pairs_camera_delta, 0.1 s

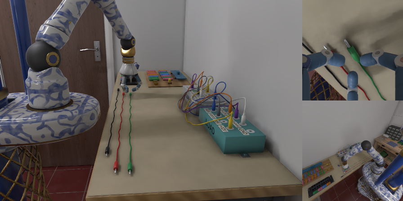R -114 -48 1252, 0 95 30, 57 25 -78, 27, tips 0 -22 132, 19 11 133, -19 11 133. Base. Camera 1215, 0 -95 -31

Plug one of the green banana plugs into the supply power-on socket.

position x=+4 y=+11 z=+10 rotation rx=+0.1 ry=+0.6 rz=-0.4 grip=-1 index index_x=+0 index_y=+0 index_z=+0 middle middle_x=+0 middle_y=+0 middle_z=+0 | base forward=+0 left=+0 turn_left=+0.0
